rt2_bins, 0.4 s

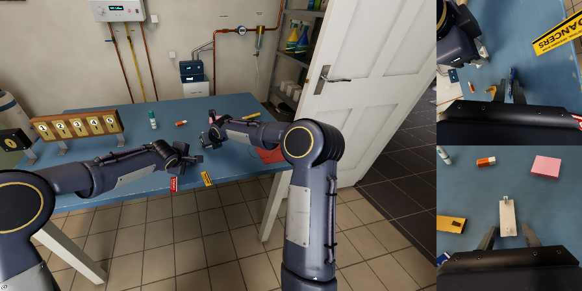R 693 -197 816, 64 8 -77, 12 -99 0, 56. L 609 -83 821, 59 -37 -72, -61 38 -70, 14. Camera 55 -28 1326, 74 -25 -62, -32 -95 0

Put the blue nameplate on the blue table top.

0 117 127 150 128 128 128 124 114 137 145 132 136 128 163
